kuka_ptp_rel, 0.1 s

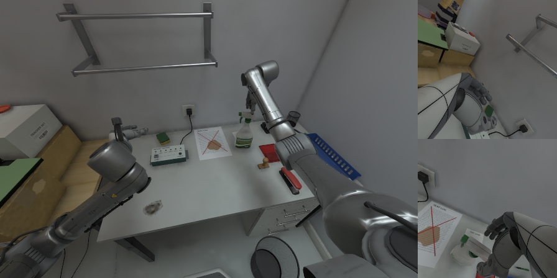R joints 54 28 -7 70 22 -95 23, 791 -378 1020, -17 4 -98, 95 -24 -18, 60, tips 12 13 134, 25 89 135, 7 89 135, -11 89 131. L joints 31 34 -42 133 -11 -96 147, 628 154 1097, 78 -51 -37, -46 -86 21, 34, tips 14 -25 134, 25 -75 135, 6 -76 135, -11 -77 131. Torso joints 763. Base. Head -11 43. Camera 139 -17 1466, 71 -15 -68, -20 -98 0

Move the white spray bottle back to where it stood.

R: PTP_REL {A1 -0.43, A2 -0.20, A3 -0.14, A4 -0.38, A5 -0.16, A6 0.81, A7 -0.01}
R: GRIP(59.4)
L: GRIP(34.3)
